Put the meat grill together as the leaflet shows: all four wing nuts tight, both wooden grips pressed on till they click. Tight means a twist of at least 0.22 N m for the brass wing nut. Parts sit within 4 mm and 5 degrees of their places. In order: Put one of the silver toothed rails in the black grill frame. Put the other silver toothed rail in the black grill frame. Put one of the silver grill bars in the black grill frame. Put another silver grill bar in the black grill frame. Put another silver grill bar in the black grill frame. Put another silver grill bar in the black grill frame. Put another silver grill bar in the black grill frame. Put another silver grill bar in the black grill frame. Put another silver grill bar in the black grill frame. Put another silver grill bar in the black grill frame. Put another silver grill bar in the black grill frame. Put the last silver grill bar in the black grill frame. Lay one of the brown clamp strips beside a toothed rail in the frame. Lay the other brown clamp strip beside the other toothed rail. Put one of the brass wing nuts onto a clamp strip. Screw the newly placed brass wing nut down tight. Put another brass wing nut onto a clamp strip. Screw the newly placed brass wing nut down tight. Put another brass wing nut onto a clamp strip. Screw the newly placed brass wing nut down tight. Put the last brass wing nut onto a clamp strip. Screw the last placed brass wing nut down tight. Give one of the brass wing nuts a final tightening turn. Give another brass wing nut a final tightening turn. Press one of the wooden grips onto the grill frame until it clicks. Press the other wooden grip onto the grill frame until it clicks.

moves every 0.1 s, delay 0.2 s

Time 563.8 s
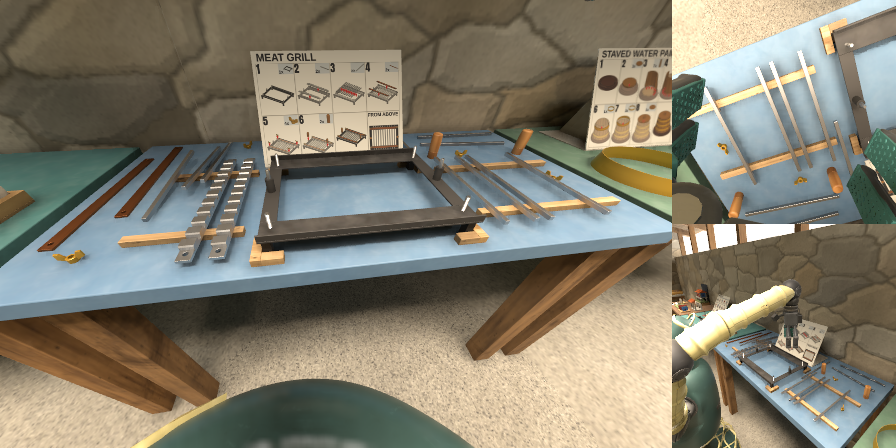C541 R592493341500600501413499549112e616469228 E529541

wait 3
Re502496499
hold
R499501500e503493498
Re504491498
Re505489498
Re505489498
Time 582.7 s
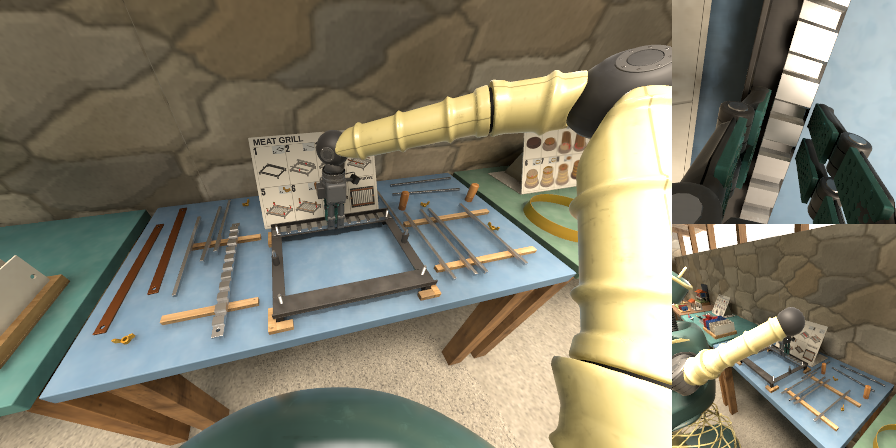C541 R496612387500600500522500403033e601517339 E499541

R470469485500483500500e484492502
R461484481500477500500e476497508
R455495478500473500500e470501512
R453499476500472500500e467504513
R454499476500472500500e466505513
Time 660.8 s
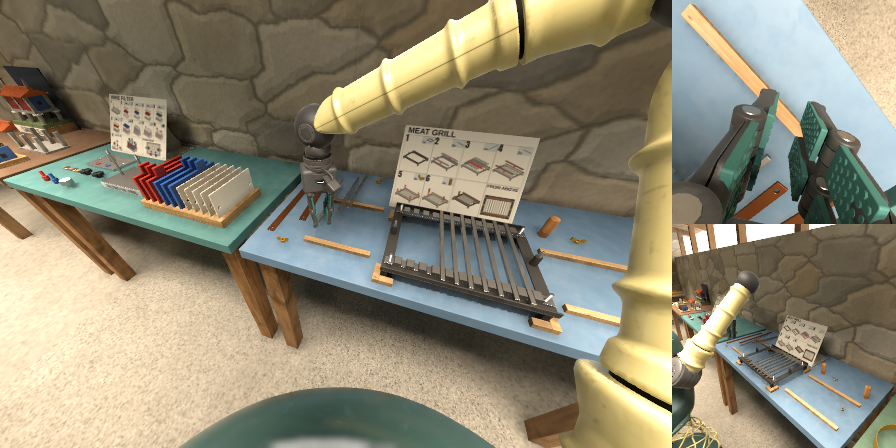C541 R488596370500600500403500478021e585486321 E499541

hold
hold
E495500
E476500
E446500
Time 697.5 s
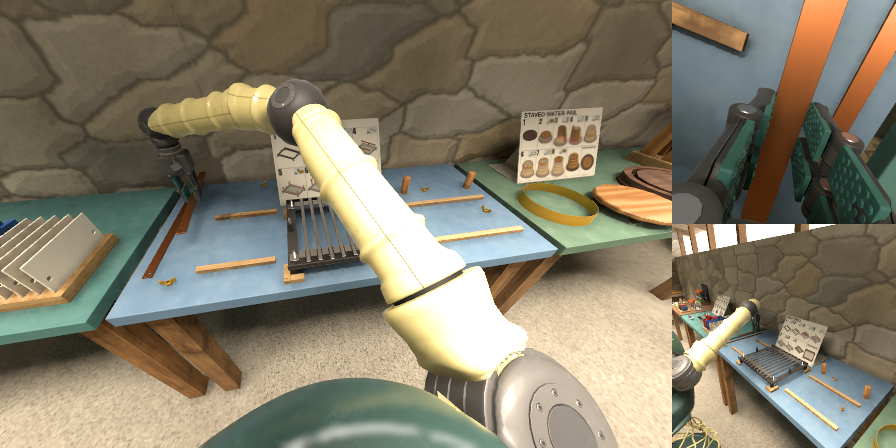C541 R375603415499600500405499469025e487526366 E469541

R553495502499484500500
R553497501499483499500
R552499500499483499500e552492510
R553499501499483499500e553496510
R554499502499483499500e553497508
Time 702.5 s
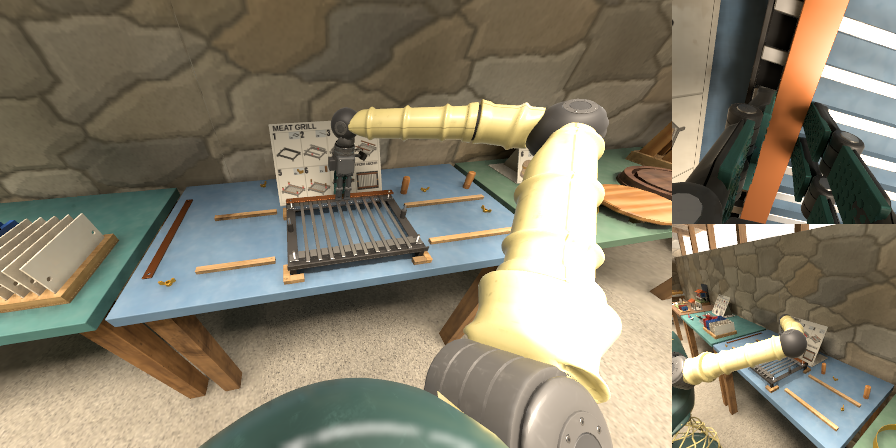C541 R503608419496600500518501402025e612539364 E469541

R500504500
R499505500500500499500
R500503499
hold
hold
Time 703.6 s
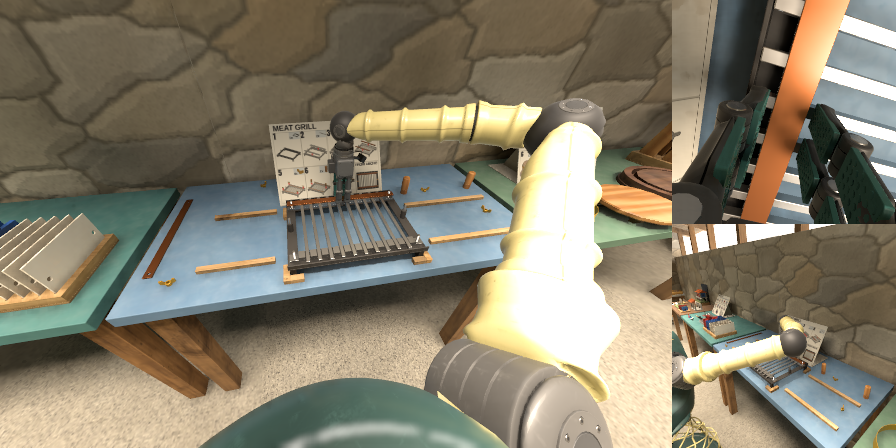C541 R503610419497600500518500402034e611539365 E469541

R495483499500501500500
R483480496500505500500
R464487492500511500500e472483510
R452495491500515499500e461481514
R448499491500516499500e456482515
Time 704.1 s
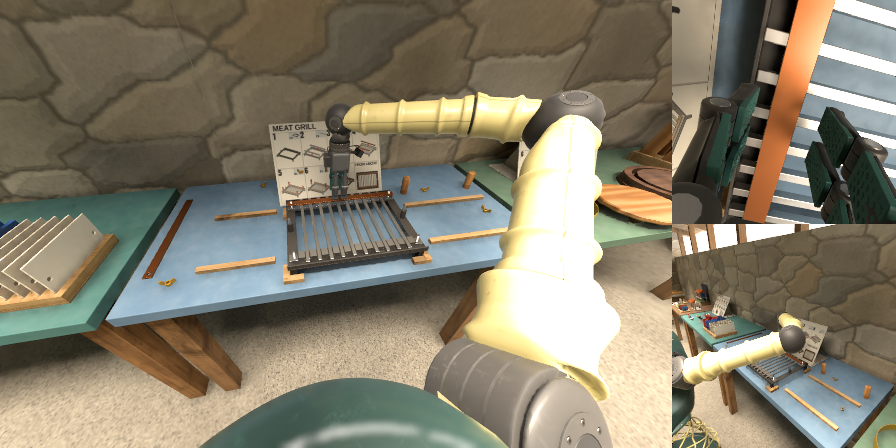C541 R497605418497600500512500401049e609536365 E469541

R448500490500515500500
R449499490500515501500
R449499490500516500500
R449500490500516500500e454487508
R448500490500516501500e453491508
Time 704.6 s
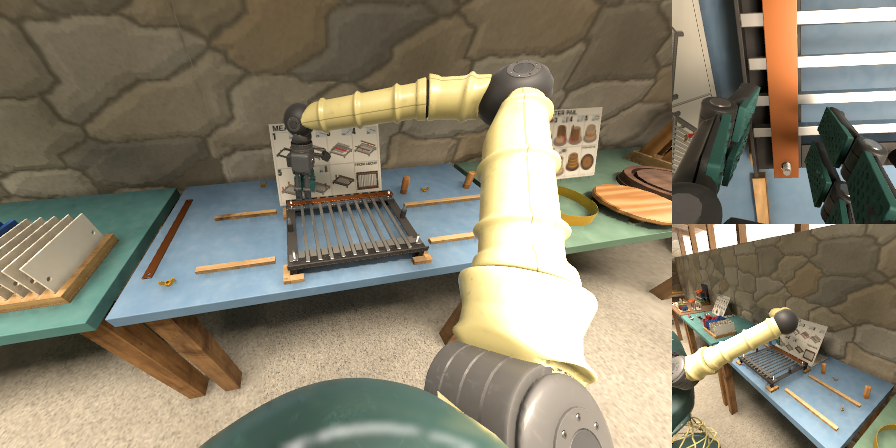C541 R469604412498600500482500402049e585525372 E469541

R449500490500515501500e453490505
R450499490500515500500e452490503
R448499490500515500500e451492501
R448499490500516501500e451493500
R449500490500516501500e451494498
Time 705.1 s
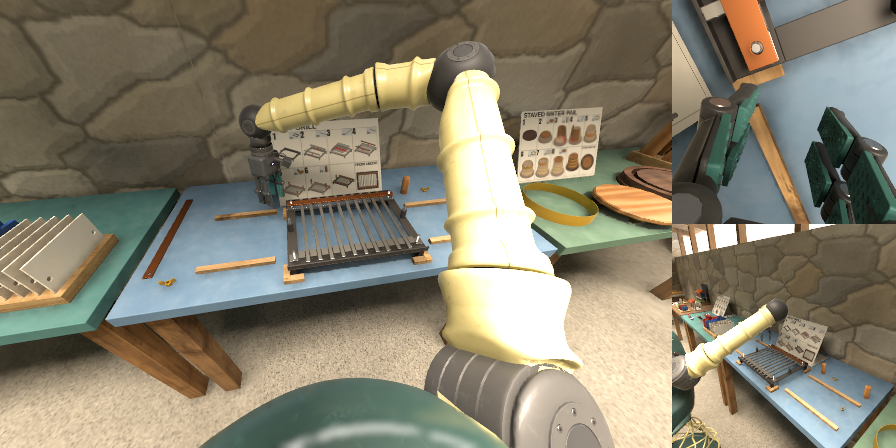C541 R441604407499600500453499411049e557518376 E469541

R449499490500515500500e450495496
R449500490500515500500e450498494
R449500490501516500500e451500493
R450499491501516501500
R449499490500515501500
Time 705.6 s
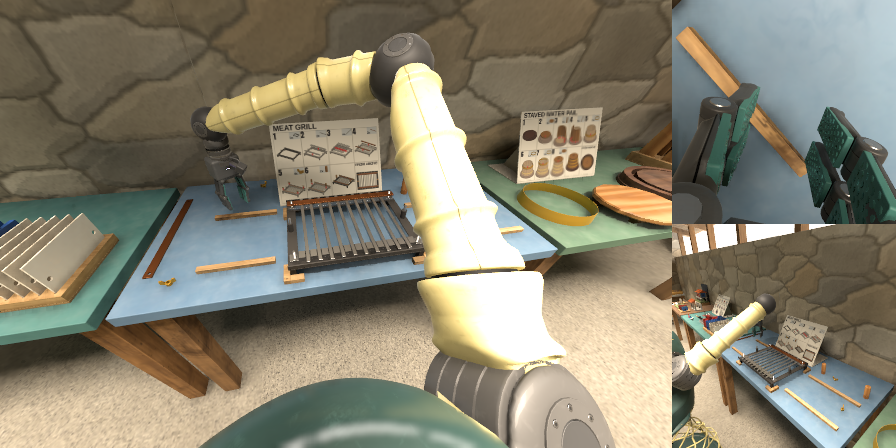C541 R410604401500600500427499432049e523516373 E469541

R449500490500515500500e451504488
R448500490501516500500e451507487
R449500491501515501500e452508485
R451500491500515501500e452510483
R450499491500516500500e451513481
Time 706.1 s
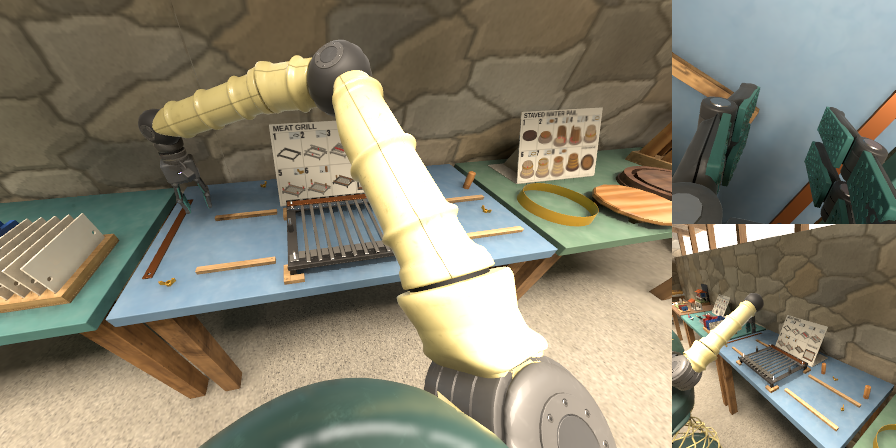C541 R381604395499600500410499456049e495519366 E469541

R453502491501514500500e454516482
R458507492501512500500
R471513495501509501500
R485518498501505501500
R496515500
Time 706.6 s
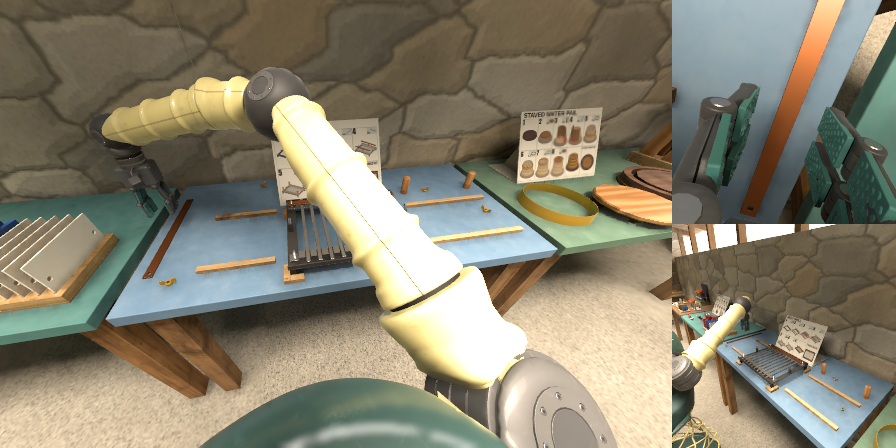C541 R357607391500600499402500480049e471528357 E469541

R500507501
hold
hold
hold
R500500500
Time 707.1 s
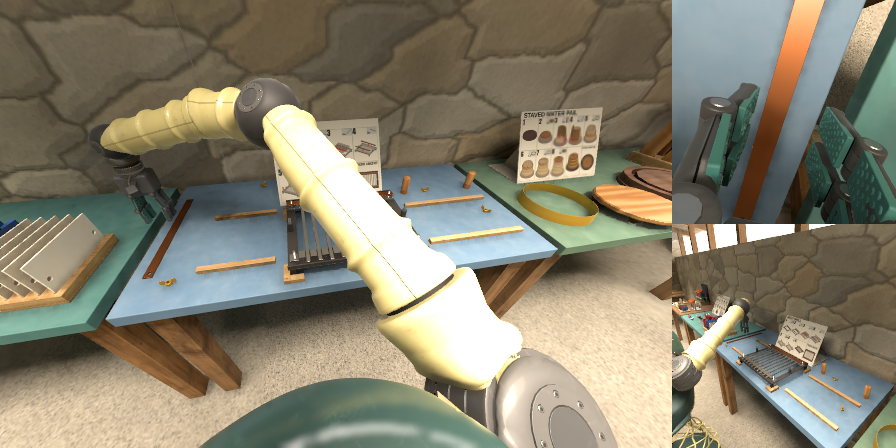C541 R356611391499600500402499481049e469529357 E469541

hold
R501500500
hold
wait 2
R502508498
R504517497500501500500
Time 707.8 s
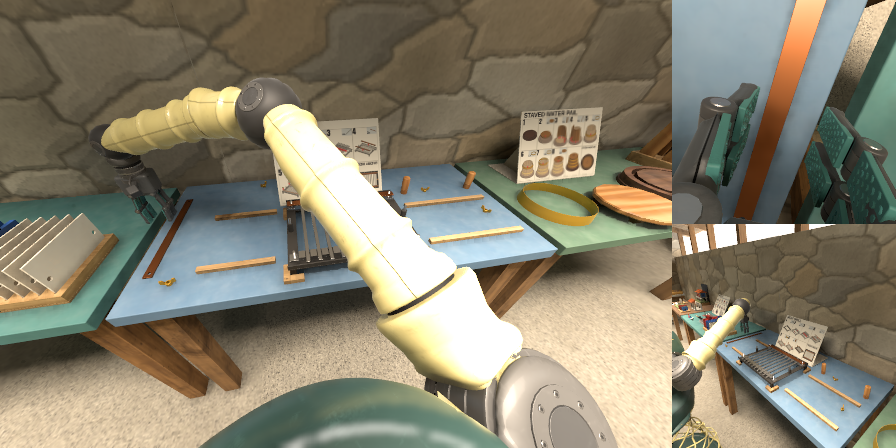C541 R356611391499600500402499481049e470529357 E469541

R504523498e502508506
R502525499e501512506
R501522499e499511505
R500517499
R500510500
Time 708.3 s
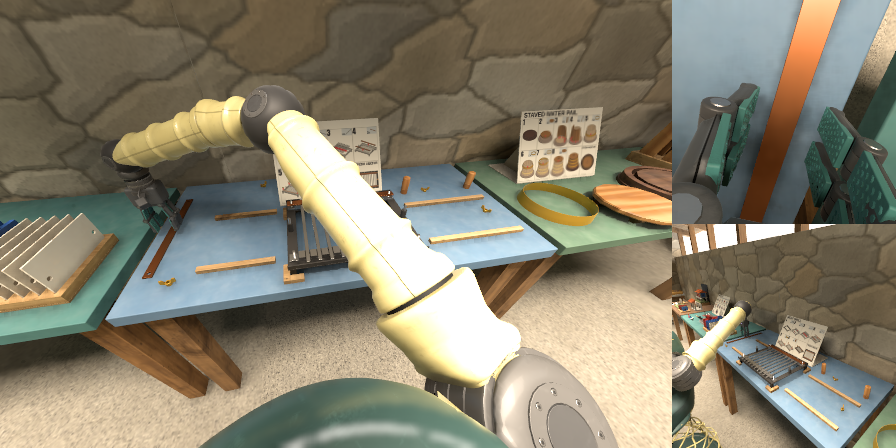C541 R358623390499600500402499482049e470534359 E469541

R500506499
hold
hold
R500500500500500500460
R500500500500500500460
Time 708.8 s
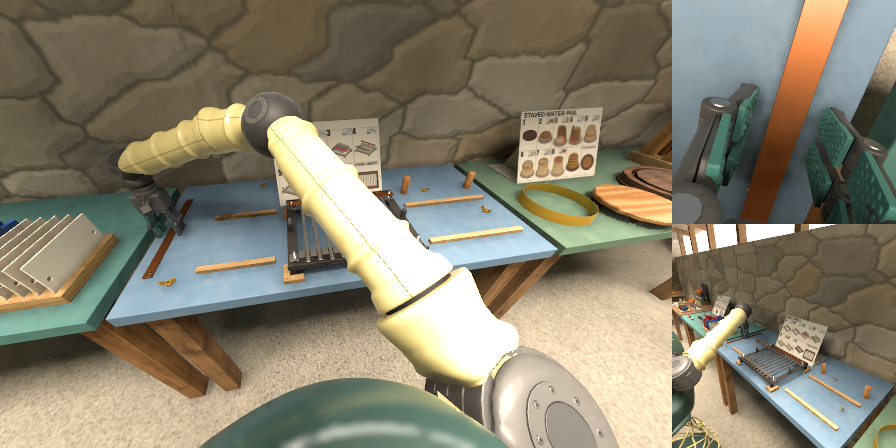C541 R358626390499600500402499482049e470535359 E469541

R500500500500500500460
R500499500500500500465
R500500500
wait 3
R500487500
R500472500
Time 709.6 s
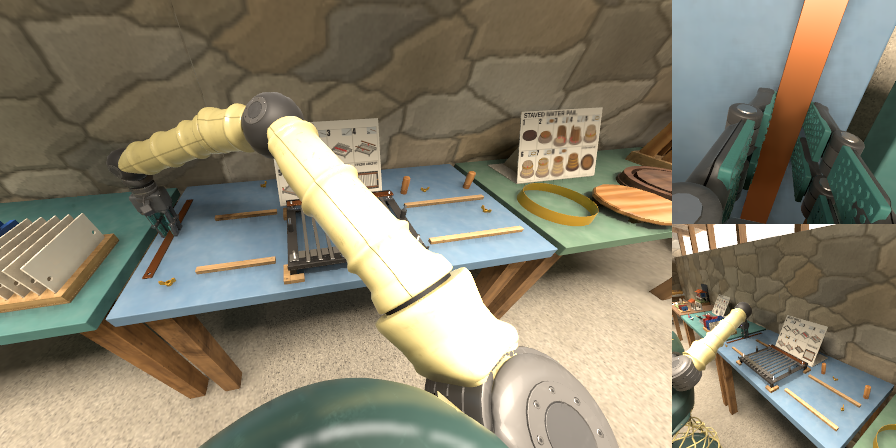C541 R358626390499600500402499482025e470535359 E469541

R502456499500499500500
R506448498500498500500e512476496
R518450496500495500500e523472502
R531460494500492500500
R542473492500488500500
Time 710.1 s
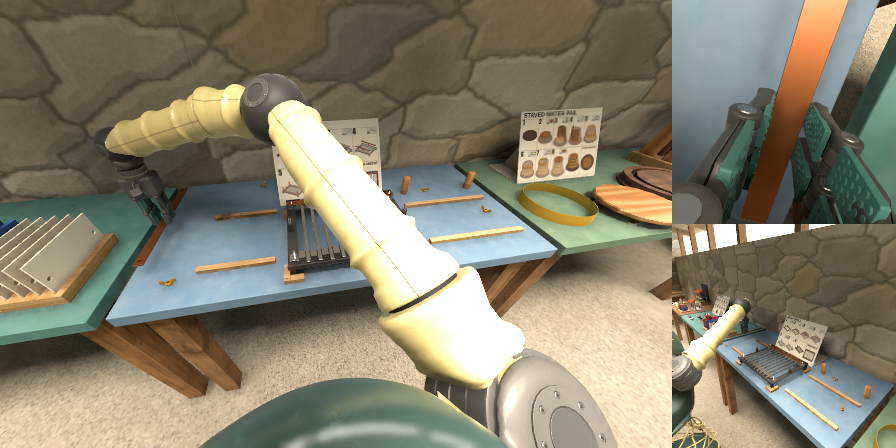C541 R360607390499600500402499480025e476523358 E469541

R549486490499486500500e550476514
R552495490499485499500e553482515
R554498490499485499500e553485513
R554498489499485499500e552487511
R553498489499485499500e551490510
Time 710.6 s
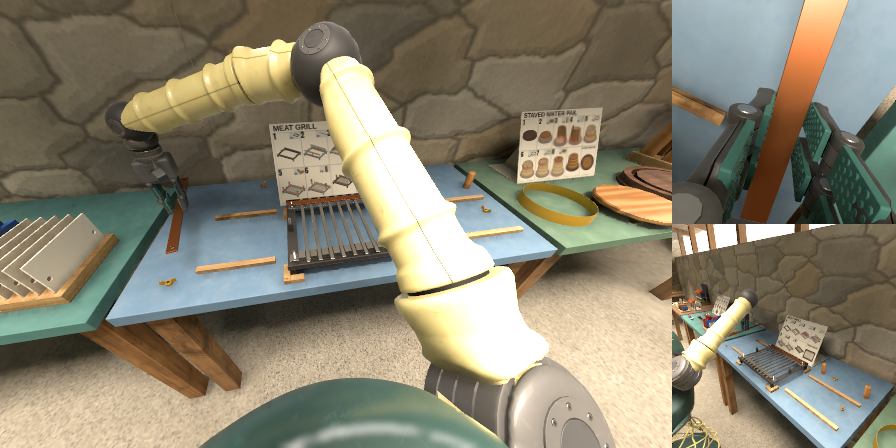C541 R385598385499600500410499456025e504510364 E469541

R553499489499485499500e552492508
R553500489499485499500e552495507
R553499489500485500500e553496506
R553499489500485500500e553498504
R554498489499485499500e553501502
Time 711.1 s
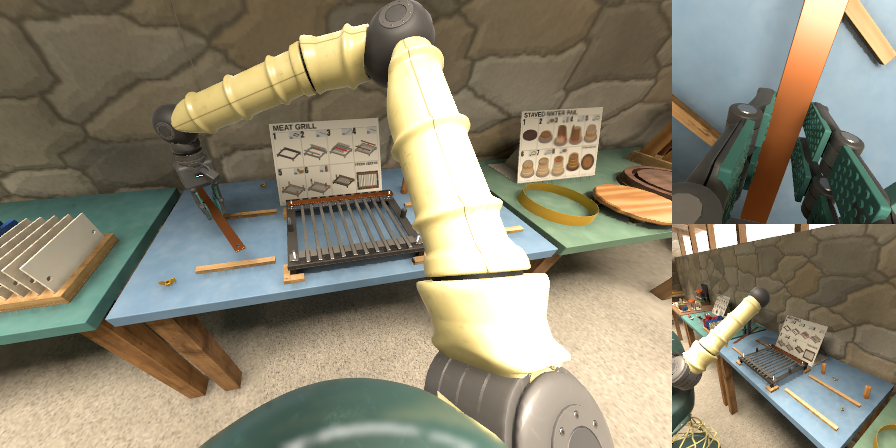C541 R414598379499600500427499432025e533505369 E469541

R554499489499485499500e553504501
R553499489500485499500e554506500
R553499489500485499500
R553499490499485499500
R553500489499485499500e555513495
